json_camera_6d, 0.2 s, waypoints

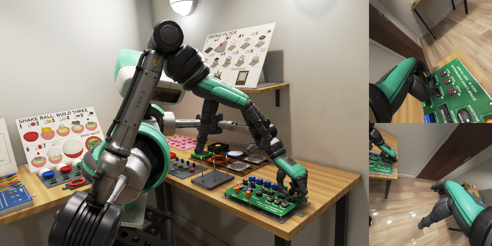R 86 40 522, 9 98 20, 99 -10 5, 96, tips 15 -12 123, 21 106 124, 4 106 125, -13 107 122, -28 104 102. L 342 239 885, 9 97 21, -63 -11 77, 4, tips 17 -32 107, 18 -60 108, 6 -43 74, -10 -40 66, -22 -39 60. Base. Camera 486, -9 -97 -21
{"right": {"position": [0.086, 0.040, 0.522], "rotation": [-0.072, -0.198, 0.978, 0.994, -0.099, 0.053], "gripper": 0.096, "thumb": [0.015, -0.012, 0.123], "index": [0.021, 0.106, 0.124], "middle": [0.004, 0.106, 0.125], "ring": [-0.013, 0.107, 0.122], "little": [-0.028, 0.104, 0.102]}, "left": {"position": [0.342, 0.239, 0.885], "rotation": [-0.768, 0.198, -0.609, -0.634, -0.107, 0.766], "gripper": 0.004, "thumb": [0.017, -0.032, 0.107], "index": [0.018, -0.060, 0.108], "middle": [0.006, -0.043, 0.074], "ring": [-0.010, -0.040, 0.066], "little": [-0.022, -0.039, 0.060]}, "base": [0.000, 0.000, 0.000]}

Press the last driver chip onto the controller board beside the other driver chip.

{"right": {"position": [0.086, 0.040, 0.522], "rotation": [-0.072, -0.198, 0.978, 0.994, -0.099, 0.053], "gripper": 0.096, "thumb": [0.015, -0.012, 0.123], "index": [0.021, 0.106, 0.124], "middle": [0.004, 0.106, 0.125], "ring": [-0.013, 0.107, 0.122], "little": [-0.028, 0.104, 0.102]}, "left": {"position": [0.342, 0.240, 0.884], "rotation": [-0.768, 0.201, -0.608, -0.634, -0.099, 0.767], "gripper": 0.000, "thumb": [0.018, -0.035, 0.107], "index": [0.018, -0.056, 0.108], "middle": [0.006, -0.043, 0.074], "ring": [-0.010, -0.040, 0.066], "little": [-0.022, -0.039, 0.060]}, "base": [0.000, 0.000, 0.000]}
